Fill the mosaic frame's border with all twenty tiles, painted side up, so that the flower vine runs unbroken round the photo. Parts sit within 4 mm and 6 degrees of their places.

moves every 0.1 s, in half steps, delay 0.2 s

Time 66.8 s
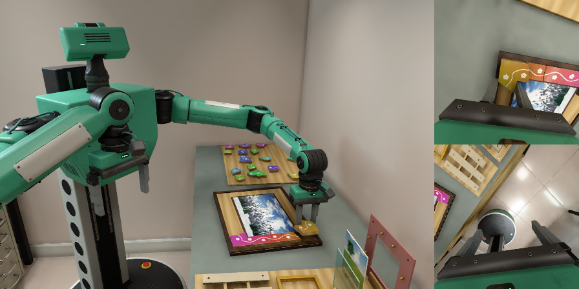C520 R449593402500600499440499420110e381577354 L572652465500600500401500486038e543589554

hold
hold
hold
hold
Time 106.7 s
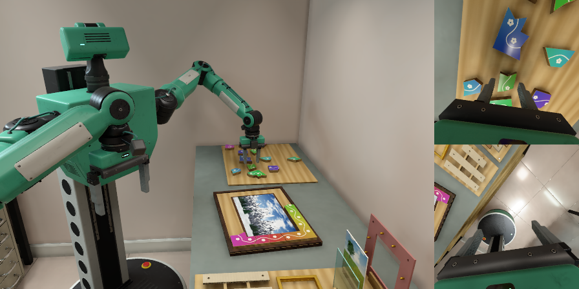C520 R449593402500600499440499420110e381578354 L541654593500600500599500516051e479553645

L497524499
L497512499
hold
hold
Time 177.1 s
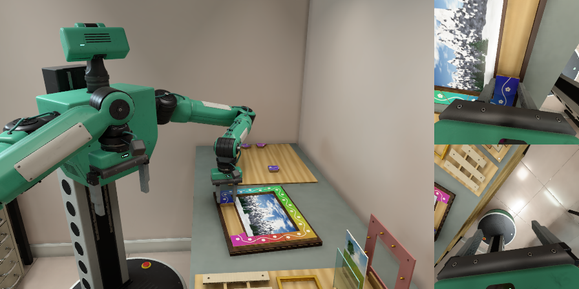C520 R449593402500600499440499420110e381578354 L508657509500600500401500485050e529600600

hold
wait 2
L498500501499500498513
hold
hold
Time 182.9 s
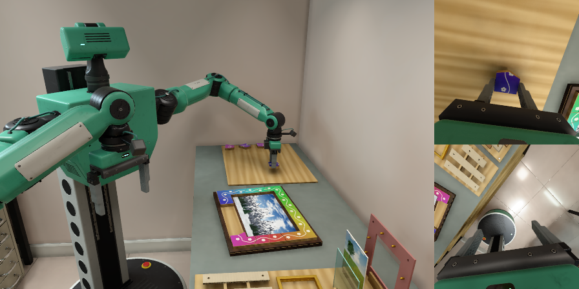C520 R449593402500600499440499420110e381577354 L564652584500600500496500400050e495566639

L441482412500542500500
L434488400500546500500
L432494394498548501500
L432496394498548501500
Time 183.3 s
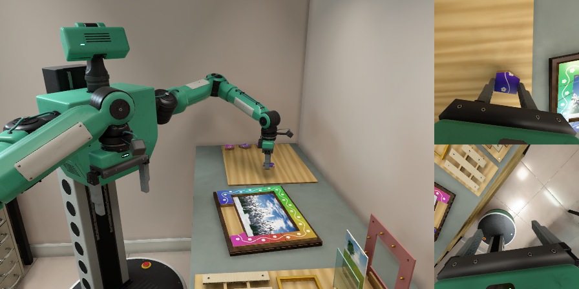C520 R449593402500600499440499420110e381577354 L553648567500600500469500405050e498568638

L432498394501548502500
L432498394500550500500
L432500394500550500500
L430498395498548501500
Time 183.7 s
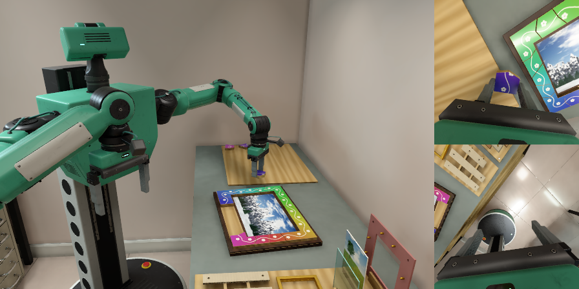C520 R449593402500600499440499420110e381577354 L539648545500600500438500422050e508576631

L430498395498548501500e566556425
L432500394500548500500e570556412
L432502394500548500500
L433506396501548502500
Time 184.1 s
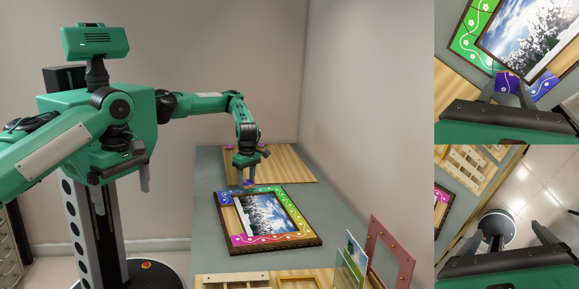C520 R449593402500600499440499420110e381577354 L525648523500600500415500448050e521587616

L439508406498544501500
L446512418498538501500
L461516443498526501500
L475518465500516500500
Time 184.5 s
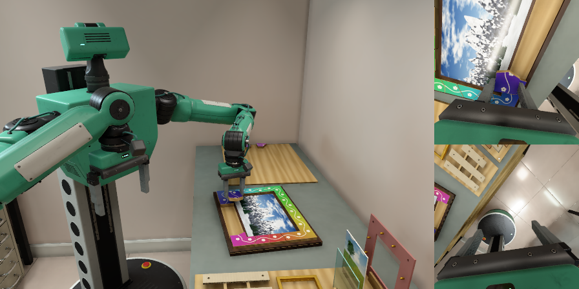C520 R449593402500600499440499420110e381577354 L513650504500600500403500477050e531599595

L488512486500508500500
hold
hold
hold
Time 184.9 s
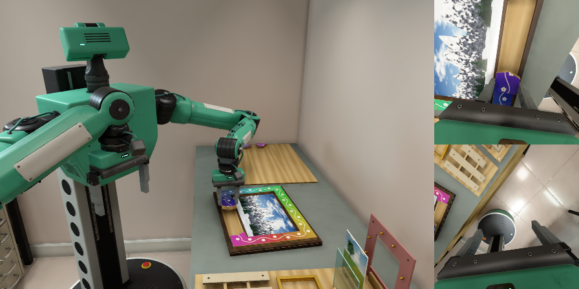C520 R449593402500600499440499420110e381577354 L509653499500600500401500485050e533602589

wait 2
L499500503
hold
L499498503
hold
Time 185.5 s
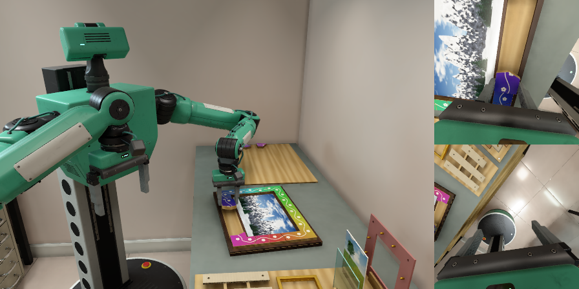C520 R449593402500600499440499420110e381577354 L509653499500600500401500485050e533602589

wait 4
L498506501500502500500
L500512500500504500500
L498516501
L499516503
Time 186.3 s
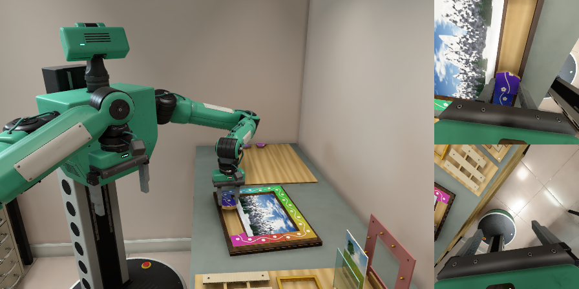C520 R449593402500600499440499420110e381577354 L509654499499600500401499486050e533603589

L498516505
L498514505
L499508503
hold
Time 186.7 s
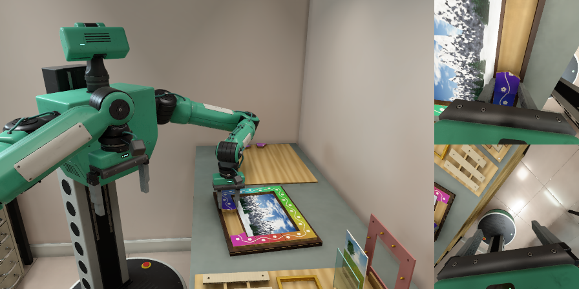C520 R449593402500600499440499420110e381577354 L510657500499600500401499486050e532604590

hold
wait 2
L498502501500500500513
hold
hold
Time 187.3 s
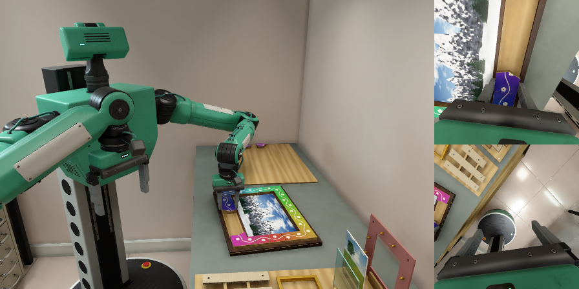C520 R449593402500600499440499420110e381577354 L509658500500600500401500486051e532604590

hold
L498490501
L500476500
L501464508499498498500e506476504
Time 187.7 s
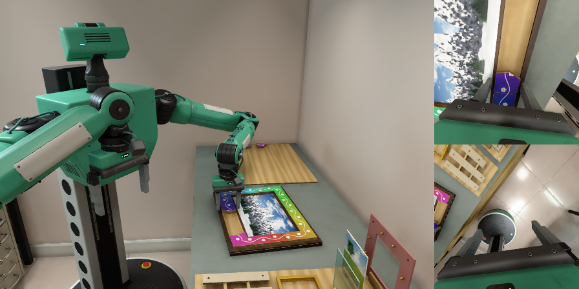C520 R449593402500600499440499420110e381577354 L509658500499600500401499486063e532604590

L502458521500492500500e501472519
L506460545500484500500
L511466573500474500500
L516476602500464500500
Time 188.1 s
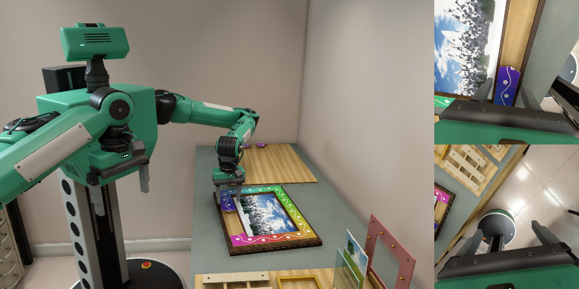C520 R449593402500600499440499420110e381578354 L510650504500600500402500481063e532599595

L520484622500458500500
L522492632500454500500
L521496634502452499500
L522498632502452499500
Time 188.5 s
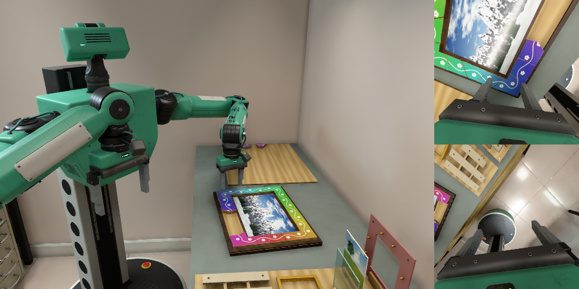C520 R449593402500600499440499420110e381578354 L515647527500600499411500454063e518585621

L522498632500454500500
L523498633500454500500e384406570
L521496634500454500500e384418555
L523496633500452500500
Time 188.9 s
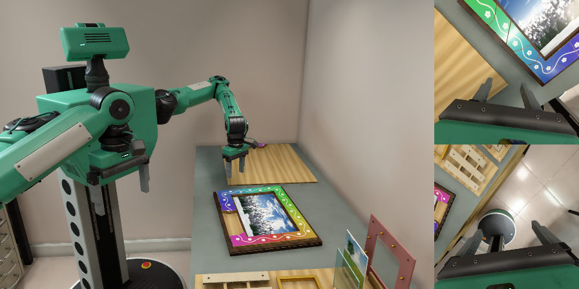C520 R449593402500600499440499420110e381578354 L520647555500600500432500427063e494564640

L521498634502452499500
L521498632502452499500
L521498632502454499500
L522498632500454500500e434470508
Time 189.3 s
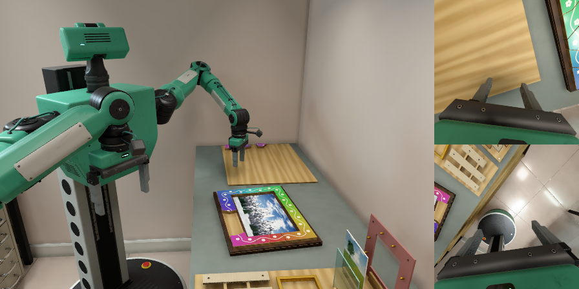C520 R449593402500600499440499420110e381578354 L525647582500600500461500408063e472550647

L522498632500454500500e444480506
L522498632502452499500e455486506
L521498632502452499500e467490503
L521498632502454499500e476498504
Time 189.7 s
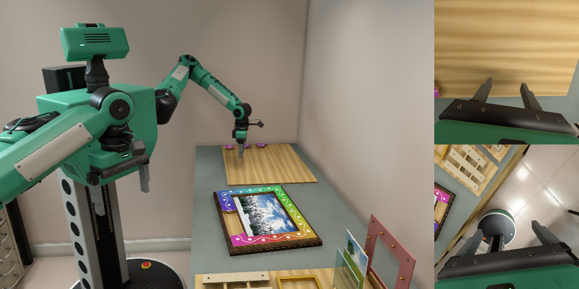C520 R449593402500600499440499420110e381578354 L530647610500600500493500400063e460544648

L521498632502454499500
L522500632502454499500
L522506632500454500500
L521510623500456500500
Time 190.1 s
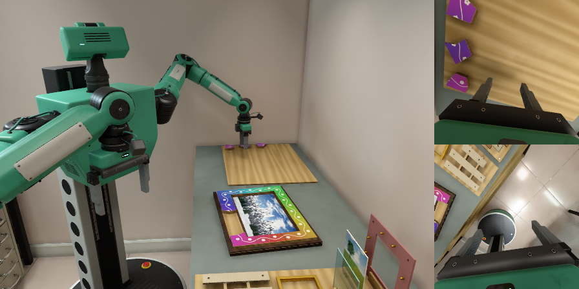C520 R449593402500600499440499420110e381577354 L535647637500600500527500404063e456544649

L518514612502460499500
L513520588502468499500
L507526558502480499500
L504522531502488499500
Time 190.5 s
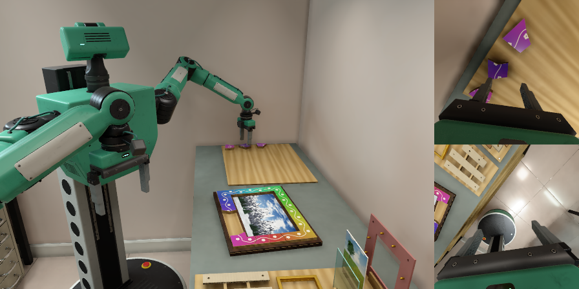C520 R449593402500600499440499420110e381577354 L540651660500600499553500415063e460548650

L500512511
hold
hold
hold
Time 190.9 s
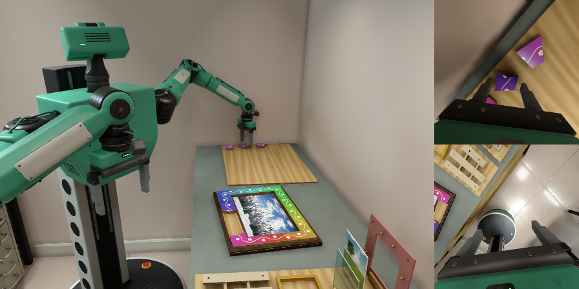C520 R449593402500600499440499420110e381578354 L540654664500600500558500418063e462550650

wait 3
L497496499
hold
L497496499
hold
L497498499
hold
L497504499
L495514498
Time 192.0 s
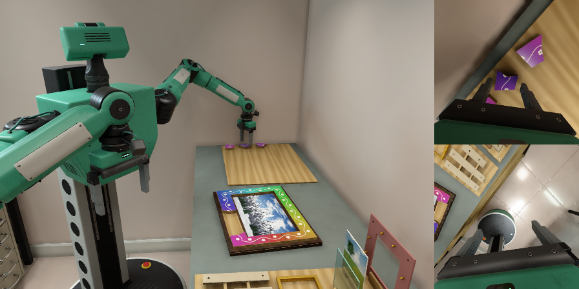C520 R449593402500600499440499420110e381577354 L540654664500600500558500418063e462550650

L494522496
L497524497
L497518499
hold
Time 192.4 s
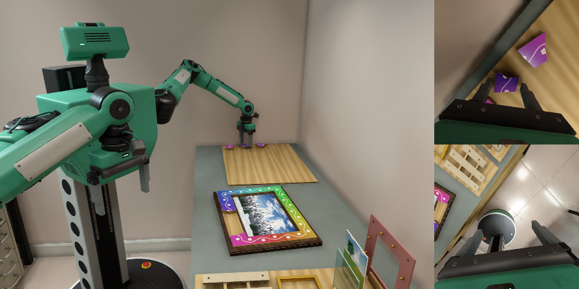C520 R449593402500600499440499420110e381577354 L540658664500600500558500418063e463551650

hold
L498496501500500500477
hold
hold
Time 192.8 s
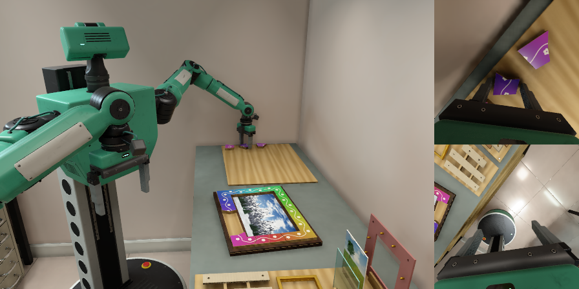C520 R449593402500600499440499420110e381577354 L540659664500600500558500418063e464552650

L497498499
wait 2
L497482499
L497466499
L496458491500508500500e478488500
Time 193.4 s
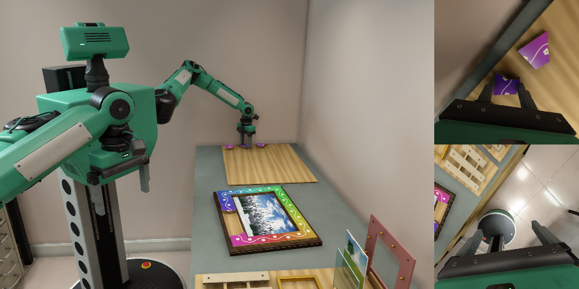C520 R449593402500600499440499420110e381578354 L540659664500600500557500418050e463551650

L496460480500516500500e477492501
L493464462500532500500e478488500
L489472444500546500500
L487482427500560500500
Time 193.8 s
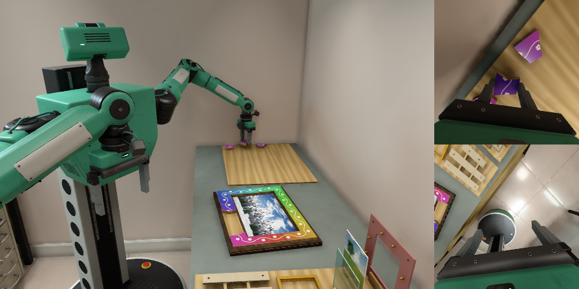C520 R449593402500600499440499420110e381578354 L539651661500600500551500414050e459549650

L486488419498568501500
L484494416498572501500
L484496416500572500500
L486498415500570500500
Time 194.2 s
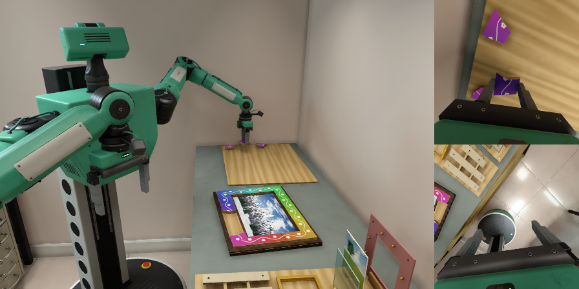C520 R449593402500600499440499420110e381578354 L537648646500600500509500400050e456547650

L486498415498570501500e501506502
L486498415498572501500
L486498415498572501500
L483498414500572500500
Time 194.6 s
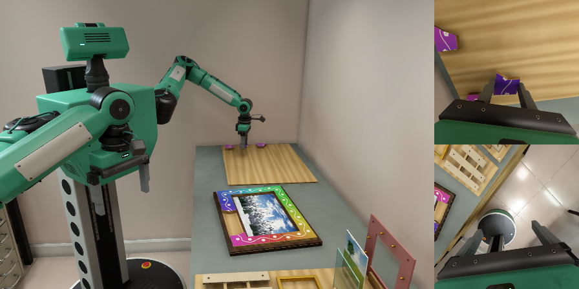C520 R449593402500600499440499420110e381578354 L534648628500600500459500409050e456547650

L483498414500570500500
L483498414498570501500e522514502
L484498416498570501500
L487498417499572498500
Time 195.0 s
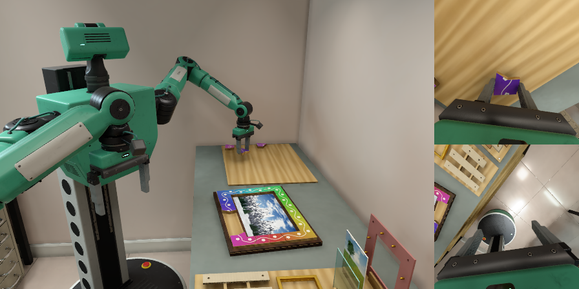C520 R449593402500600499440499420110e381578354 L531648611500600501419500441050e460548649

L486498415500572500500
L486498415498570501500
L484498416498570501500e545526494
L484498416500572500500
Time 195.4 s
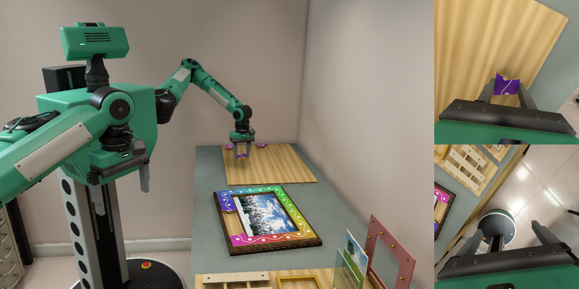C520 R449593402500600499440499420110e381577354 L528648593500600500401500490050e468551648

L483498414500572500500
L486498415498570501500
L486498415498570501500
L484498416500570500500
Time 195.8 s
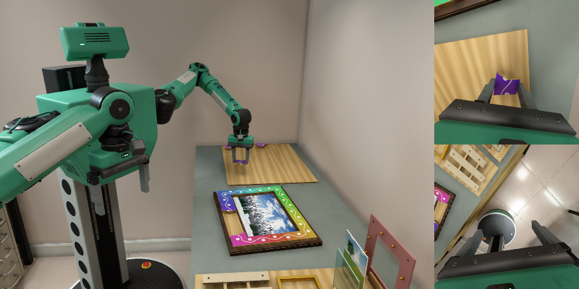C520 R449593402500600499440499420110e381577354 L525648575500600500408500540050e480556646

L483498414499572498500
L484498416497572499500
L484500416498570501500
L484500416500570500500
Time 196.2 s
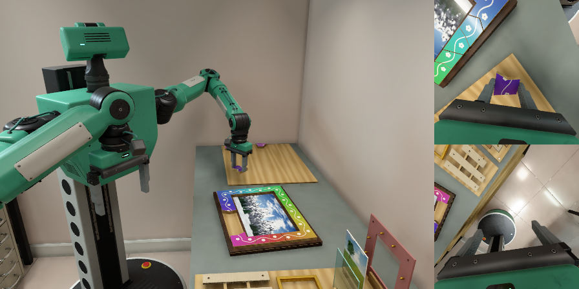C520 R449593402500600499440499420110e381577354 L523648558500600500440500580050e494565640

L486498415500572500500
L486498415500572500500
L484498416500570500500
L484498416499570498500e570556423
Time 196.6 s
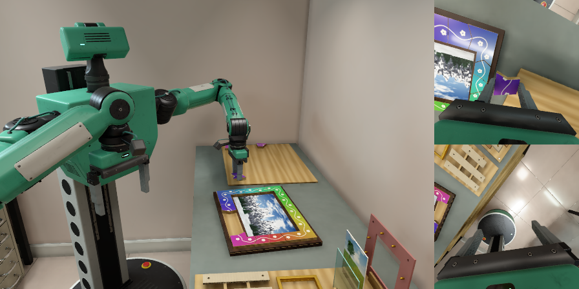C520 R449593402500600499440499420110e381577354 L520648540500600500488500599050e510577629

L484498416498572501500e566548418
L486498415498572501500e562542415
L484498416498570501500
L484500416499570498500
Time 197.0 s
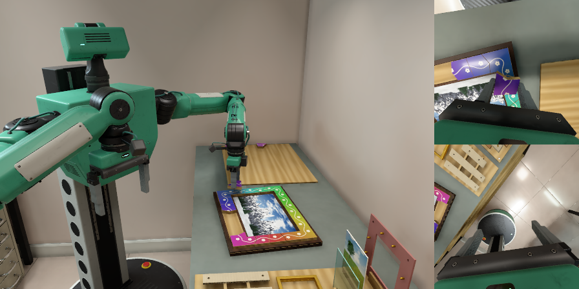C520 R449593402500600499440499420110e381577354 L517648523499600500539500592050e523588613

L484500416499572498500
L484502416500572500500
L485504417498570501500
L486508426498564501500
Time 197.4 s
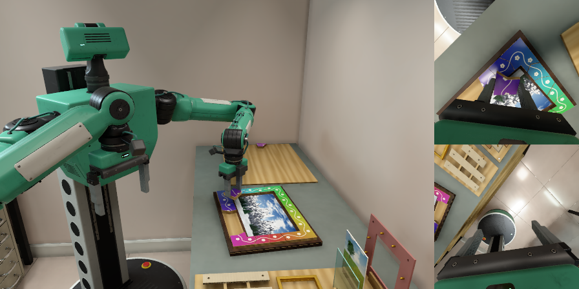C520 R449593402500600499440499420110e381578354 L514648505500600500579500561050e533595594

L488512436500554500500
L491516454499540498500
L495518472497524499500
L497512488498512501500
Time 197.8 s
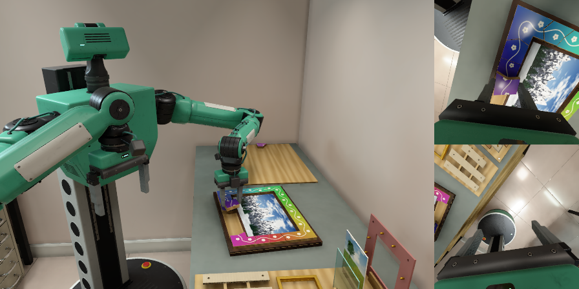C520 R449593402500600499440499420110e381577354 L511650490500600500597500522050e537600578

hold
hold
hold
hold
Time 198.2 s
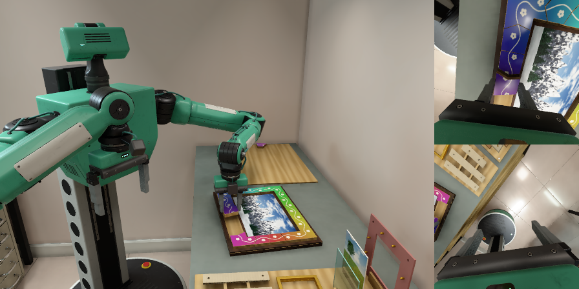C520 R449593402500600499440499420110e381577354 L511653487500600500599500514050e537600577

hold
L499498503
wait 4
L499498503
hold
hold
hold
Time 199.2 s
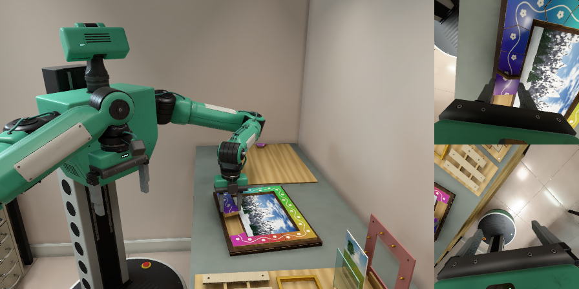C520 R449593402500600499440499420110e381578354 L511653488500600500599500514050e537600577

L498506501
L500512500
L500518500
L499518503
L498516505
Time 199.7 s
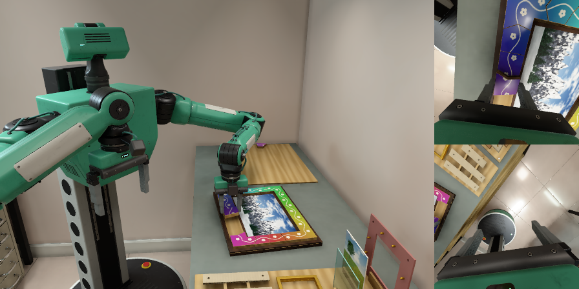C520 R449593402500600499440499420110e381578354 L511655488500600500599500514050e537601577

L498512505
L497508503
hold
hold
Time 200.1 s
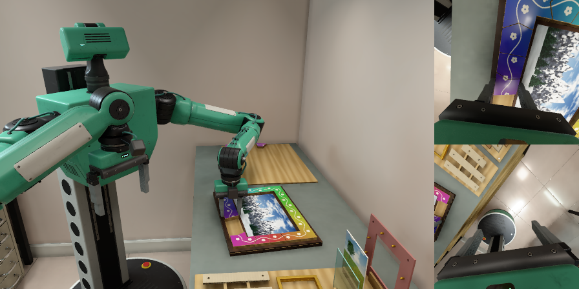C520 R449593402500600499440499420110e381578354 L511658488500600499599500514050e536602578

hold
hold
L498500501502500499513
hold
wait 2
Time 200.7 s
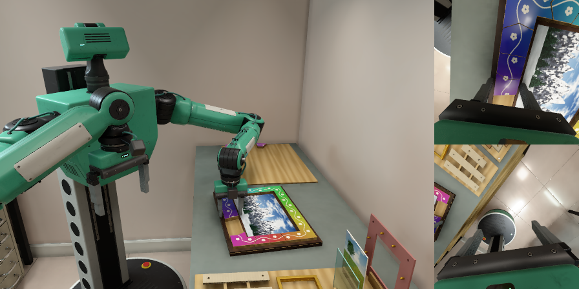C520 R449593402500600499440499420110e381578354 L511658488500600500599500514063e537603578

L499490503
L498476501
L500464506500496500500
L504460516500490500500
L508462536500476500500
